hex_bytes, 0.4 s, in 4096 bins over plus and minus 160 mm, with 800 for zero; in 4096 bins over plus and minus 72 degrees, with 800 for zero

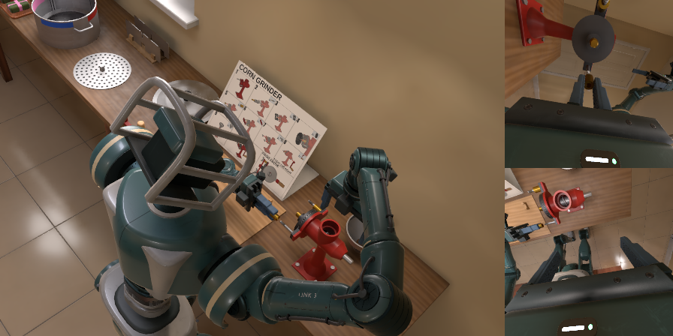R 308 946 648, 0 100 0, 66 0 -75, 110. L 179 1202 837, 68 -1 -73, 0 -100 1, 16. Base. Camera 2154, 8 76 64, 100 -10 0

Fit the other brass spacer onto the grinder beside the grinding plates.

8008008008008008000007F87FA8238007F9800FFF800800800
